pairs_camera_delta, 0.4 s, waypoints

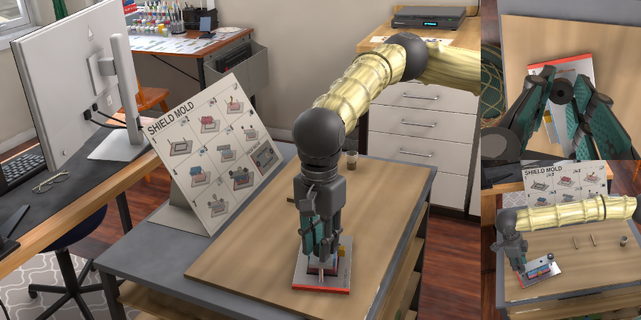R 151 159 942, 9 89 45, -75 -24 62, 24. Camera 698, -9 -89 -46

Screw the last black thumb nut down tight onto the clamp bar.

position x=+0 y=+4 z=+2 rotation rx=+0.4 ry=-0.2 rz=+0.5 grip=-24
